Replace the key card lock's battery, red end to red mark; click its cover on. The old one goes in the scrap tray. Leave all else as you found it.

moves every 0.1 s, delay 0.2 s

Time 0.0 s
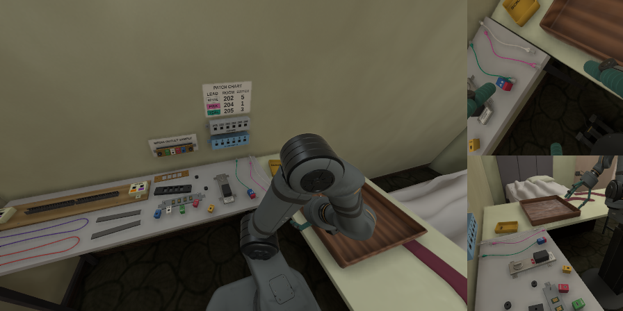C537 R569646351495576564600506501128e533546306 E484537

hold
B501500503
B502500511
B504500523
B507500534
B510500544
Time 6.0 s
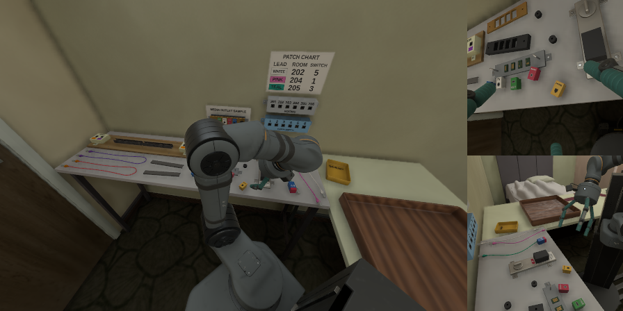C540 R511617370468576556590506544128e482543308 E458540

E425509
hold
hold
hold
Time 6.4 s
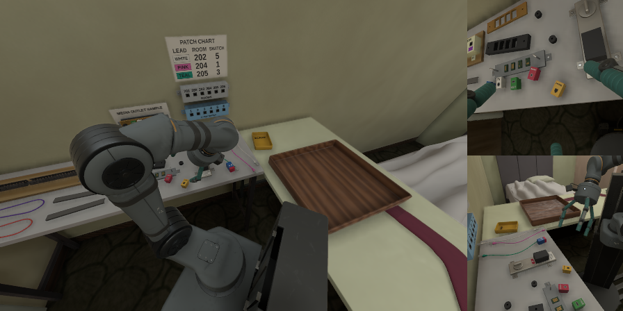C543 R449616363447576537562506578128e450542294 E433543

hold
hold
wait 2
R500506508502499496460
R501512518504497492460
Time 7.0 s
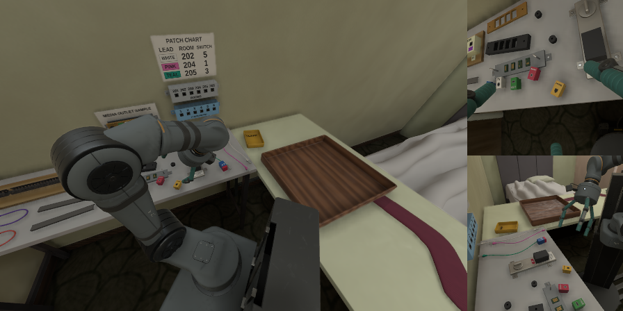C543 R444616361446576535559506580128e447542292 E431544

R502517526505495489460
R503520531506494486460
R503521534507494485460
R502521534508494485466
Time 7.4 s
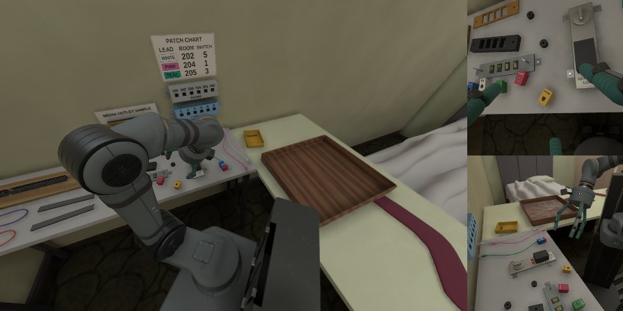C543 R445621369453581536554494584112e449542295 E431544

R503521534508494484500
R503520534508495484500
R503520533508495485500
R503519531508493485500
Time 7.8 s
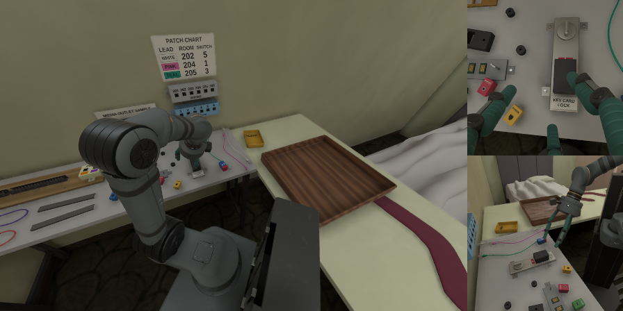C543 R446630382467586540544477587080e451543302 E431544

R502512521507489487500
R501504510507484488500
R501500502508474485500
R500500500508466482500
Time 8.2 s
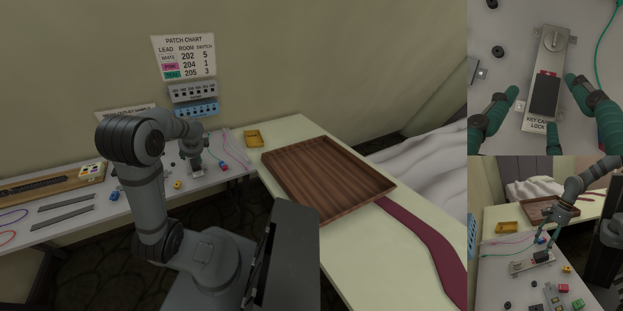C543 R447638394480587545523459588074e451545310 E431544

R500501500507469484500
R500501501505477488500
R500500500503488493500
hold
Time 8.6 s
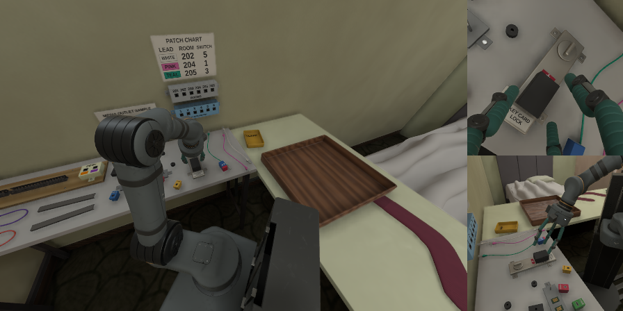C543 R447638395481587546474450583074e451545310 E431544

hold
hold
R498513506
R495525512
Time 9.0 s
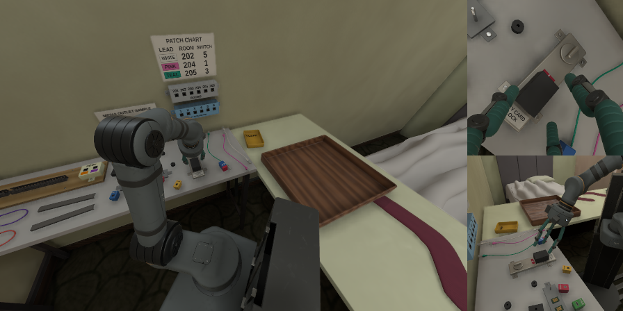C543 R447638395481587546466450580073e451545310 E431544

R494529514
R495526513500501501500
R497519509
R498512506501500500500
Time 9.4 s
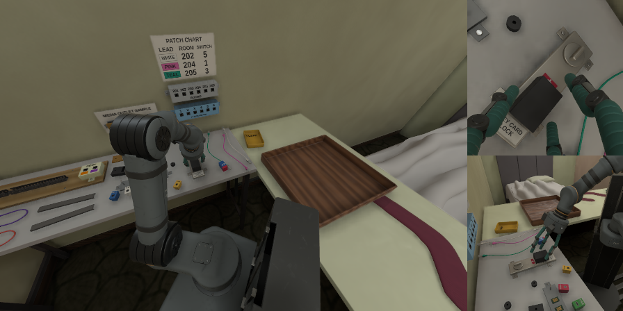C543 R445648399481587546467450580074e451548317 E431544

R499506503
hold
hold
hold
